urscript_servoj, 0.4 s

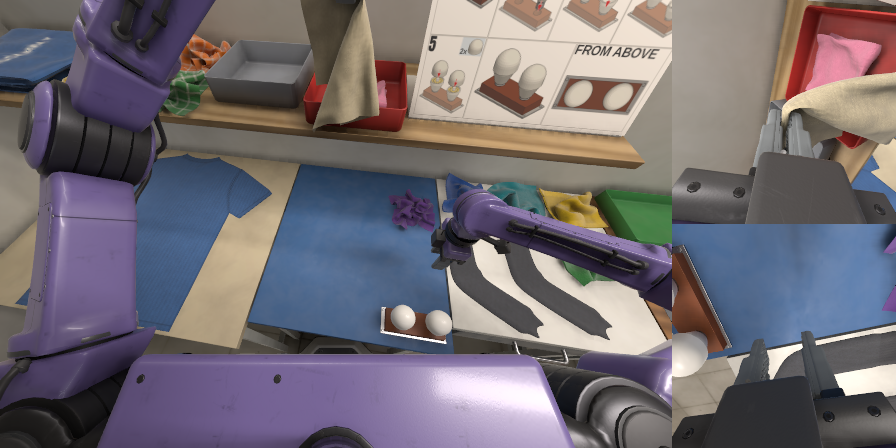R joints 98 79 70 133 -69 -96 5, 368 -275 137, 0 0 -100, 98 -20 0, 36. L joints 113 9 120 78 -77 -125 6, 562 -14 613, 78 -10 -61, -61 8 -79, 9. Torso joints 753. Base. Head 0 57. Camera 120 0 695, 54 0 -84, 0 -100 0
servoj([1.7100, 1.3747, 1.2138, 2.3221, -1.1996, -1.6708, 0.0863]) # right
rq_move(157) # right
servoj([1.9779, 0.1571, 2.0949, 1.3528, -1.3494, -2.1760, 0.1046]) # left
rq_move(230) # left
set_torso([0.753])
set_base([0.000, 0.000, 0.0000])
set_head([0.0005, 1.0014])

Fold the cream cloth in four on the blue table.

servoj([1.9094, 0.0220, 2.0756, 1.0996, -1.6915, -1.8545, -0.1787]) # left
rq_move(237) # left
set_base([0.000, 0.000, -0.0002])
set_head([0.0024, 1.0022])
